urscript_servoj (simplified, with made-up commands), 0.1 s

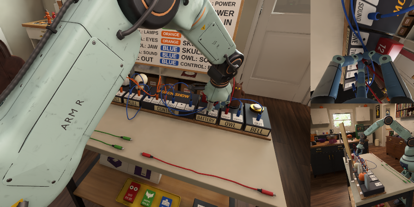R joints 25 31 86 26 34 -26, 587 -231 82, 40 0 -91, 88 -29 39, 4, tips 0 -8 143, 10 3 144, -12 3 144. Torso joints 201. Base. Camera -41 -224 491, 77 30 -56, 36 -93 0
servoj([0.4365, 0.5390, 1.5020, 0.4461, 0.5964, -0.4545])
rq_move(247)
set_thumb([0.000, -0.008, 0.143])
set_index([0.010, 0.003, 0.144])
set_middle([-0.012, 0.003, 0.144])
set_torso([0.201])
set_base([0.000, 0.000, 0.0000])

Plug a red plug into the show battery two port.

servoj([0.4360, 0.5465, 1.4943, 0.4461, 0.5958, -0.4536])
rq_move(254)
set_thumb([0.000, 0.003, 0.137])
set_index([-0.010, -0.006, 0.131])
set_middle([0.009, -0.005, 0.131])
